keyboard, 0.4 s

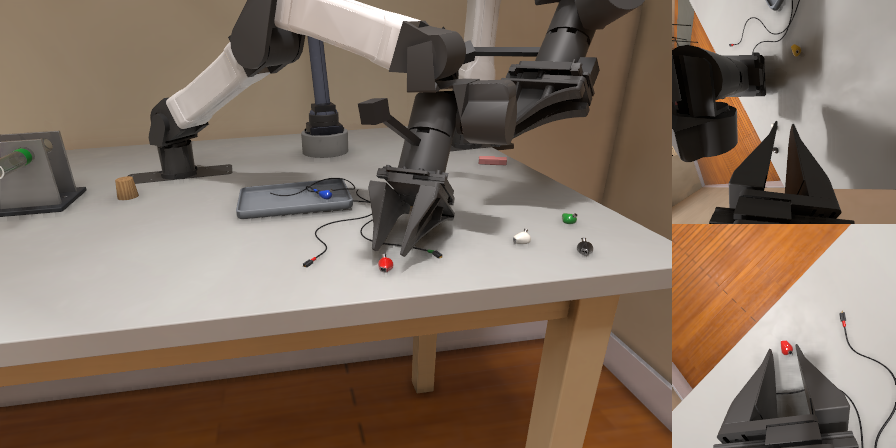R 51 219 445, -28 81 -52, -88 1 48, 30. L 212 142 611, -43 79 -44, 54 61 57, 18. Camera 1047, -2 40 92, 100 4 0

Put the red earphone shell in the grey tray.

R> a4 f11 s3
